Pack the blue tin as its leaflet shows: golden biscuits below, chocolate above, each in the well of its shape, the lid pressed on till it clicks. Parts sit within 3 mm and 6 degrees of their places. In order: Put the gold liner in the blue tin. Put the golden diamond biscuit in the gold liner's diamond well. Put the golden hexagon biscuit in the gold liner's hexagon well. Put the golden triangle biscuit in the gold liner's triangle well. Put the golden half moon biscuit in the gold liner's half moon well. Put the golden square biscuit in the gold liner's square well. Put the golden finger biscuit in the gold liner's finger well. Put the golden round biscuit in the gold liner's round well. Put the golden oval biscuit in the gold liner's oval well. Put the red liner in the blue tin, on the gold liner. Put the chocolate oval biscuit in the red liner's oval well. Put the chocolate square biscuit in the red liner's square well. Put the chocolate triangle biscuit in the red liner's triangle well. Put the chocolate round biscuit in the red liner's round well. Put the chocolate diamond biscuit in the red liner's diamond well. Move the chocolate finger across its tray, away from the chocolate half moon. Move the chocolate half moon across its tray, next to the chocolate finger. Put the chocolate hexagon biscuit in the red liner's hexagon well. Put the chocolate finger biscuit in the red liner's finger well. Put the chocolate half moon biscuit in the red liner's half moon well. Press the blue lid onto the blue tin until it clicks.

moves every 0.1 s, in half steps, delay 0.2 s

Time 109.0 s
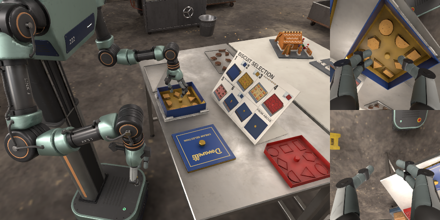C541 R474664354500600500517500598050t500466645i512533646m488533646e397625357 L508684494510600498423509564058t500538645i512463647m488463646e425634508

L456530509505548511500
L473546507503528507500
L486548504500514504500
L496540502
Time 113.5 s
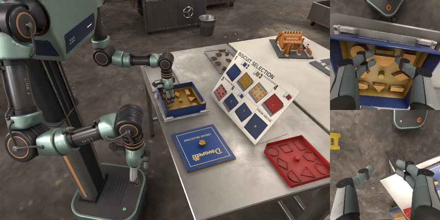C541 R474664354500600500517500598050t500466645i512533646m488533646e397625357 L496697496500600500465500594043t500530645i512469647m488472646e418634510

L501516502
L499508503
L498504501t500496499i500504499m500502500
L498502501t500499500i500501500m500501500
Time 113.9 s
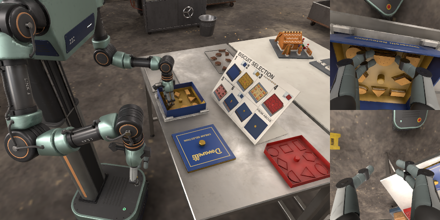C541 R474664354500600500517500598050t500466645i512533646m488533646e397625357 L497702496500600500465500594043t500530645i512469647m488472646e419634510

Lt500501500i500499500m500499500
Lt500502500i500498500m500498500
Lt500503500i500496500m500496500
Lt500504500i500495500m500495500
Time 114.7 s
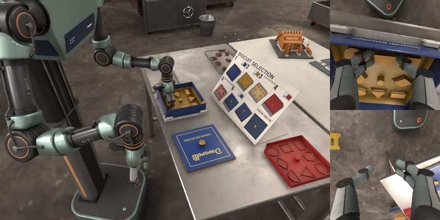C541 R474664354500600500517500598050t500466645i512533646m488533646e397625357 L497703496500600500465500594052t500535646i512464646m488467646e419634510

L498454501i500501500
L498434501
L500428500
L516438487
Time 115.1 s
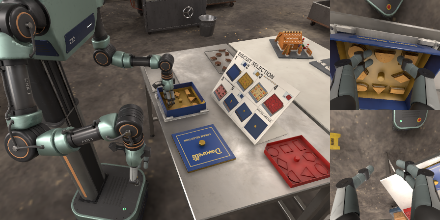C541 R474664354500600500517500598050t500466645i512533646m488533646e397625357 L497698496500600500465500594055t500536646i512464647m488465646e418634510

L535454470
L547474461
L549488460
L537496469500502500500
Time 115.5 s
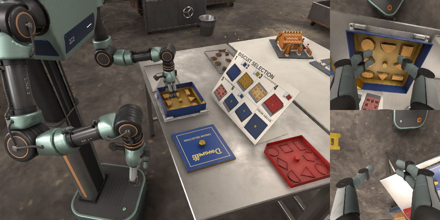C541 R474664354500600500517500598050t500466645i512533646m488533646e397625357 L500685493500600500465500594055t500537646i512464647m488465646e422634507

L524498479
L510498492
L502498499
hold
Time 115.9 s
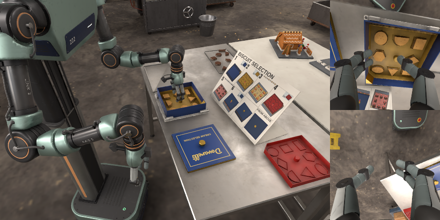C541 R474664354500600500517500598050t500466645i512533646m488533646e397625357 L509683486500600500465500594055t500536646i512464647m488465646e431632500

hold
hold
B504500494
B510501485
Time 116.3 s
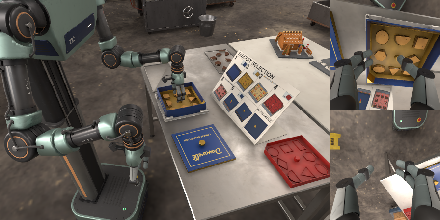C541 R474664354500600500517500598050t500466645i512533646m488533646e397625357 L510683486500600500465500594055t500536646i512464647m488465646e432632500

B517501474
B524502464
B531502454
B537502446
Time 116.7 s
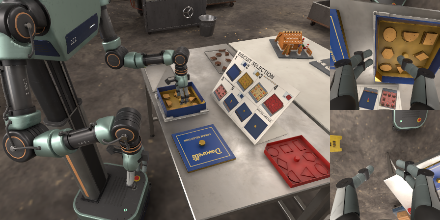C541 R473663349500600500523500597050t500466645i512533646m488533646e397625357 L516683478500600500471500596055t500536646i512464647m488465646e437632497

B543501438
B546501433
B548501428
B551501423
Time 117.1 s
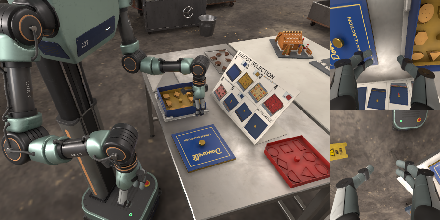C541 R471664334500600500539500592050t500466645i512533646m488533646e397625354 L535683454500600500488500599055t500537646i512464647m488465646e459632487

B552501422
B554501419
B552501422
B551501424
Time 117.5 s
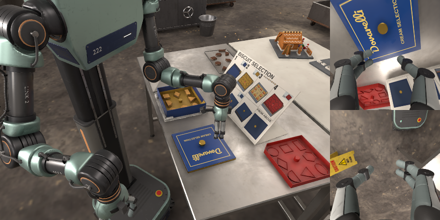C541 R462664314500600500560500580050t500466645i512533646m488533646e395625351 L553683415500600500511500599055t500537646i512464647m488465646e486632466

B549501427
B545502434
B541502439
B535501448
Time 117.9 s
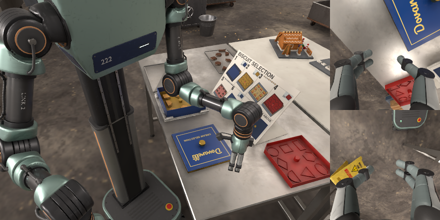C541 R450664297500600500576500565050t500466645i512533646m488533646e392625348 L561684375500600500533500594055t500536646i512464647m488465646e507632439

B528501457
B521501467
B515501477
B508501488
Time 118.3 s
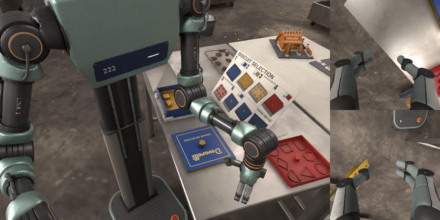C541 R440664287500600500585500553050t500466645i512533646m488533646e390625347 L561684348500600500547500588055t500536646i512464647m488465646e519632418

hold
hold
hold
hold
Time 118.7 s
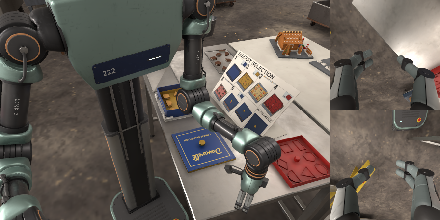C541 R437664286500600500587500550050t500466645i512533646m488533646e389625347 L561683343500600500550500587055t500536646i512464647m488465646e521632412

hold
L522500517500486500500
L548500537500472500500t500496500i500504500m500504501
L567504552500460500500t500495500i500505500
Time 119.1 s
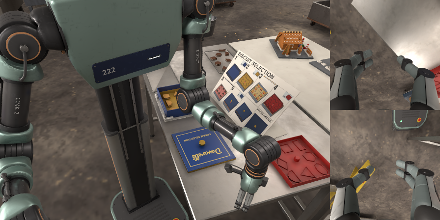C541 R437664286500600500587500550050t500466645i512533646m488533646e390625347 L561683343500600500548500588055t500536646i512464647m488465646e521632412

L582506563500450500500t500495500i500505500m500505500
L591510568498446501500t500499500i500501500m500501500
L588512565498446501500t500495499i500503499m500504499
L588514567500446500500t500498500i500503500m500502500
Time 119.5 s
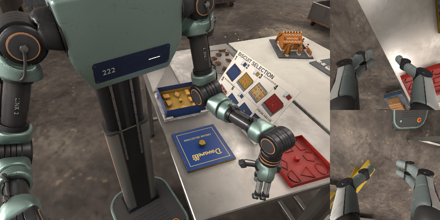C541 R437664286500600500587500550050t500466645i512533646m488533646e390625347 L577685355500600500518500598046t500532646i512468647m488469647e534632422

L588514565500446500500t500497500m500502500
L588516565500446500500t500501500
L588516567500446500500t500501500
L588514565500446500500t500501500
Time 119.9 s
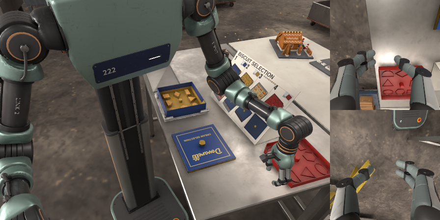C541 R437664286500600500587500550050t500466645i512533646m488533646e390625347 L596688369500600500477500597041t500529645i512471646m488471646e552628435

L585512564500448500500
L588512565499446498500
L588510565499446498500
L579510560500452500500
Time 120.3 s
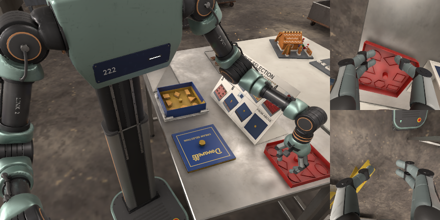C541 R438664286500600500587500550050t500466645i512533646m488533646e390625347 L616692383499600500440499580042t500530645i512471647m488471646e565620443

L567510552500458500500
L548512537499470498500
L530512525501480497500
L514506514
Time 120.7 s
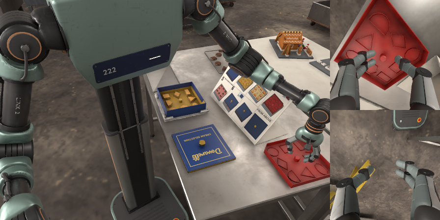C541 R438664286500600500587500550050t500466645i512533646m488533646e390625347 L632695395499600500417499555042t500530645i512471647m488471646e573613444

hold
L498498501500500500500
hold
hold
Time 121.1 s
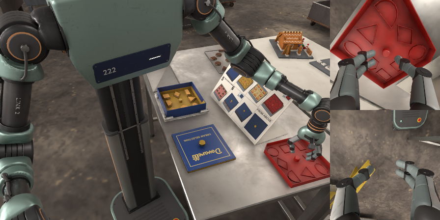C541 R438664286500600500587500550050t500466645i512533646m488533646e390625347 L635696397500600500413500550042t500530645i512471647m488471646e574612442

hold
hold
L496498500
hold
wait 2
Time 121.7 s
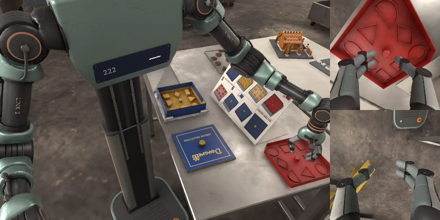C541 R438664286500600500587500550050t500466645i512533646m488533646e390625347 L635696397499600500413499550042t500530645i512471647m488471646e574613442

L496516502
L495532504499500498500
L494534502
L496526502
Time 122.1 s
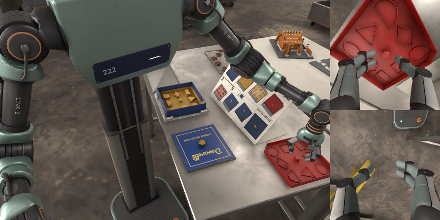C541 R438664286500600500587500550050t500466645i512533646m488533646e390625347 L635699397500600500413499550042t500530645i512471647m488471646e574613441

L498516501
L498510501t500496500i500504500m500504500
Lt500488500i500512500m500512500
Lt500488500i500512500
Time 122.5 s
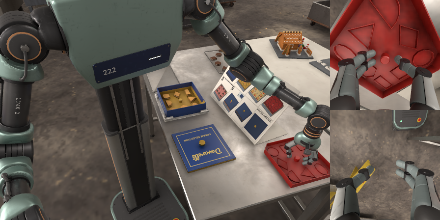C541 R438664286500600500587500550050t500466645i512533646m488533646e390625347 L634704397500600500413500550042t500530645i512471647m488472646e573614437

Lt500488500i500512500m500512500
Lt500498499i500502499m500502499
Lt500494498i500504499m500504499
Lt500492497i500505498m500506498
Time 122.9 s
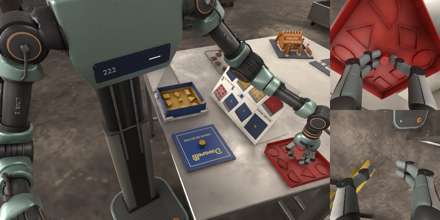C541 R438664286500600500587500550050t500466645i512533646m488533646e390625347 L634705397500600500413500550016t500517646i512484647m488484647e573615437

hold
Lt500494498m500507498
Li500504499
Lt500497499i500502500m500505499
L499494503
L498486501t500496499
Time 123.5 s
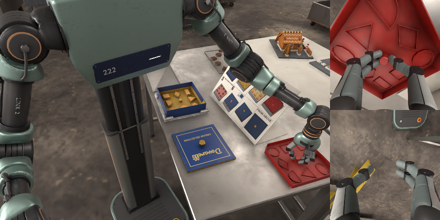C541 R438664286500600500587500550050t500466645i512533646m488533646e390625347 L634705397500600500413500550013t500515645i512486646m488484646e573615437

L498466494i500502499
L496448486500506500500
L486436471500522500500
L471436462500542500500
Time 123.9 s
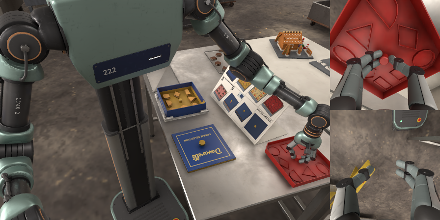C541 R438664286500600500587500550050t500466645i512533646m488533646e390625347 L634702397500600500413500550014t500516645i512486646m488484647e573614439

L458448457500556500500t500495498i500503499m500506498
L452466457500562500500t500494498
L451478460501562502500i500504499m500507498
L451482464501564502500t500493498
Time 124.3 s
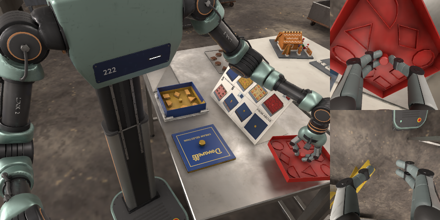C541 R438664286500600500587500550050t500466645i512533646m488533646e390625347 L629689389501600500431501572013t500516645i512486646m488484647e573614443

L448484469498566501500m500508498
L444484475500566500500m500508497
L444484480500564500500
L446484484500564500500
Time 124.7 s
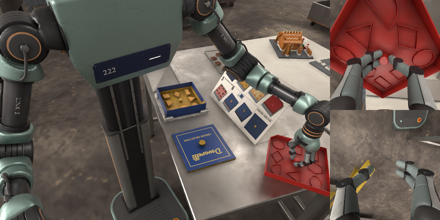C541 R438664286500600500587500550050t500466645i512533646m488533646e390625347 L619686381500600500472500596013t500515645i512487646m488484647e569617443

L445484488501564502500
L443482489501566502500
L441482494500566500500
L440482497500564500500
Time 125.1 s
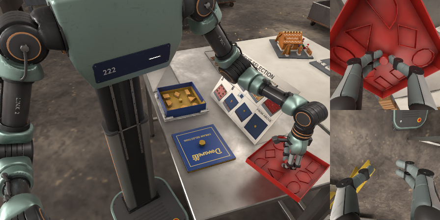C541 R437664286500600500587500550050t500466645i512533646m488533646e390625347 L607682377500600500520500598013t500515645i512487646m488485647e563620444

L442484500500564500500
L440484501500566500500
L440484506500566500500
L442484507501564502500
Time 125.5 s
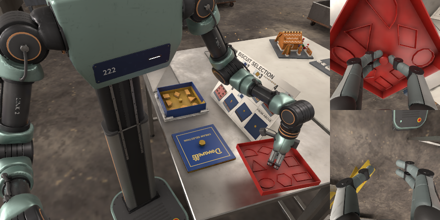C541 R437664286500600500587500550050t500466645i512533646m488533646e390625347 L595679376501600500564500577013t500515645i512487646m488485647e557623446

L440486507501564502500
L438488508500566500500
L438488513500564500500
L439490514500562500500
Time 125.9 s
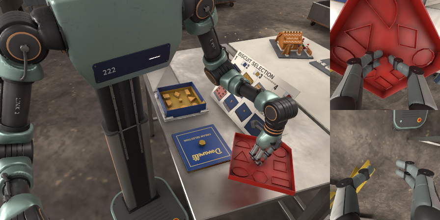C541 R437664286500600500587500550050t500466645i512533646m488533646e390625347 L581676377500600500593500537013t500515645i512487646m488484647e550626449

L441492514500562500500
L447494513500556500500
L462496512500542500500
L473498509501528502500
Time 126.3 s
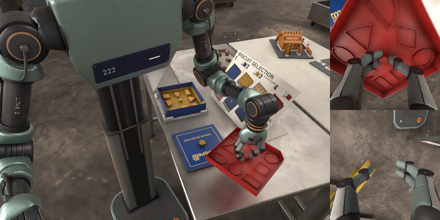C541 R437664286500600500587500550050t500466645i512533646m488533646e390625347 L568674379501600500599499490012t500515645i512487646m488484647e538629452

L487500505501514502500
hold
L499498503
L499498503500500500500
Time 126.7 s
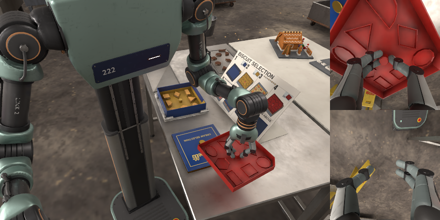C541 R437664286500600500587500550050t500466645i512533646m488533646e390625346 L562674381500600500594500467012t500515645i512487646m488484647e532630453

hold
hold
B496501499
B489502498
B480504497
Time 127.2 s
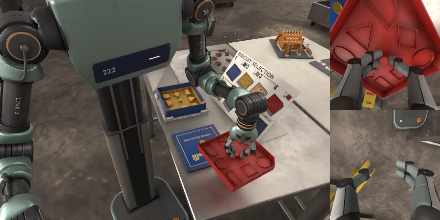C541 R437664286500600500587500550050t500466645i512533646m488533646e390625346 L562674381500600500594500467012t500515645i512487646m488484647e531630453

L497496508 B472506495
B466508494
B459510493
B452511492
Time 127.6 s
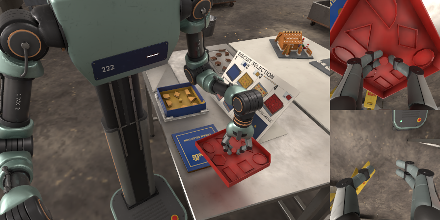C541 R434664293500600501587500549050t500466645i512533646m488533646e386625355 L559674386500600500594500466012t500515645i512487646m488484647e529630460

B447512490
B443513490
B439514489
B435515488
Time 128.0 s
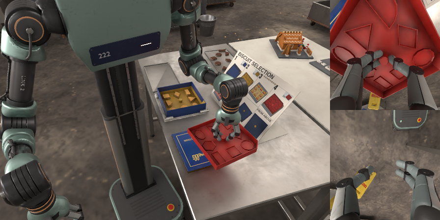C541 R425664314500600500588500547050t500466645i512533646m488533646e379625377 L553674404500600500593500464012t500515645i512487646m488484647e524630478

B433515488
B432515488
B432516488
B432516488
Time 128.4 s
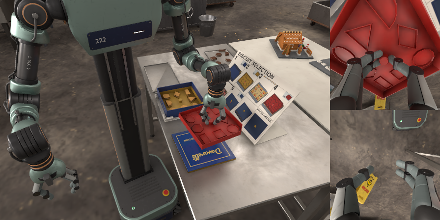C541 R413664343500600500590500544050t500466645i512533646m488533646e369625407 L544674429500600500592500460012t500515645i512487646m488484647e518630503

B432516488
B434515488
B439514489
B443513490
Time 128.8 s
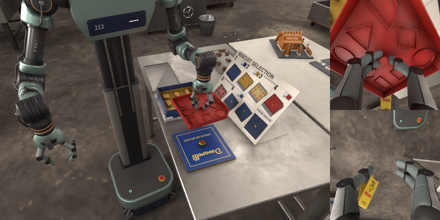C541 R401664374500600500591500541050t500466645i512533646m488533646e361625440 L536674455500600500590500457012t500515645i512487646m488484647e512630530

B447512491
B453510492
B459509493
B466508494
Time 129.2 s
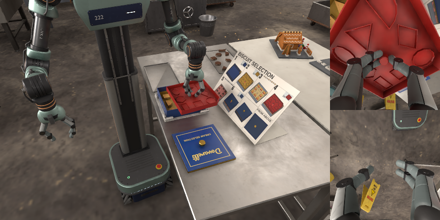C541 R392663401500600500593500538050t500466645i512533646m488533646e354625467 L529674478500600500589500454012t500515645i512487646m488484647e508630553

B475506495
B482504497
B490502498
hold
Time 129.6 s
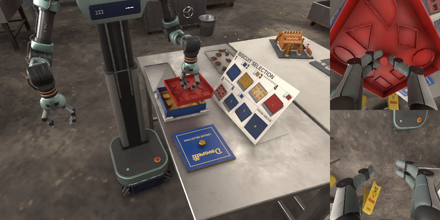C541 R388663418500600500593500536050t500466645i512533646m488533646e351625484 L526674492500600500588500453012t500515645i512487646m488484647e506630567

hold
hold
hold
hold
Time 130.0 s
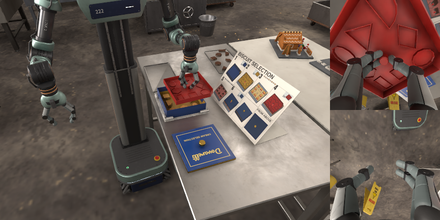C541 R387664420500600500593500536050t500466645i512533646m488533646e350625487 L525674493500600500588500452012t500515645i512487646m488484647e506630569

hold
hold
hold
hold
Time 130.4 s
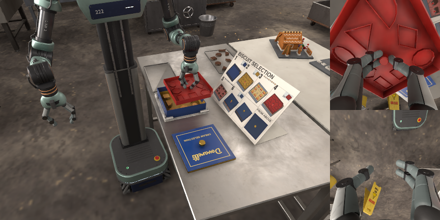C541 R387664420500600500593500536050t500466645i512533646m488533646e350625487 L525674493500600500588500452012t500515645i512487646m488484647e506630569

R500502500 L500502500
R499512503e500514500 L499512503t500492497i500502500m500509497e500514500
R500526504e498530501 L500528504e501530502
R500534504e499540498 L500534504e502540499
